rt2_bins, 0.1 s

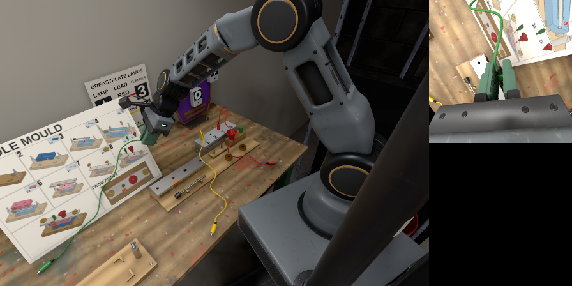R 475 340 182, 8 53 -85, 99 1 10, 11. Base. Camera -120 401 618, 70 -34 -63, -45 -89 -2

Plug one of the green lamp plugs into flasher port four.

0 137 112 138 138 128 125 255 128 128 128
